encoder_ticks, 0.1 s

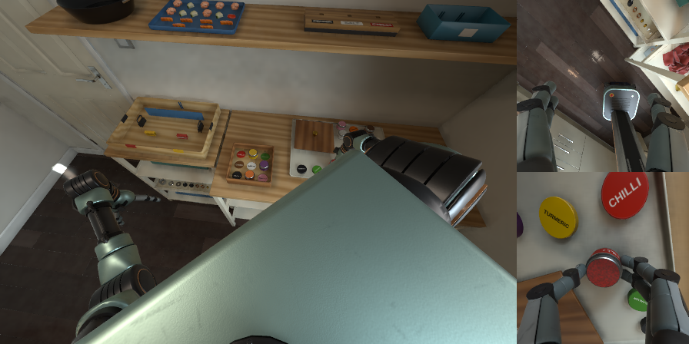R joints -23 56 66 62 -50 -140, 263 -658 894, 6 -11 -99, -48 87 -13, 46, tips 0 -31 145, 12 32 146, -12 32 147. L joints 24 0 77 0 -101 90, 544 237 1009, 0 0 -100, 0 -100 0, 126, tips 0 75 145, 12 -74 147, -12 -74 147. Torso joints 944. Base. Camera 106 -40 1687, 39 -28 -88, -58 -82 0
1785,2683,2799,2753,1484,460,46,0,-31,145,12,32,146,-12,32,147,2320,2048,2926,2047,897,3072,126,0,75,145,12,-74,147,-12,-74,147,944,0,0,2048

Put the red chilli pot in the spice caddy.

1777,2691,2809,2759,1485,468,31,0,-21,143,12,23,145,-12,23,145,2320,2048,2927,2048,897,3072,126,0,75,145,12,-74,147,-12,-74,147,944,0,0,2048
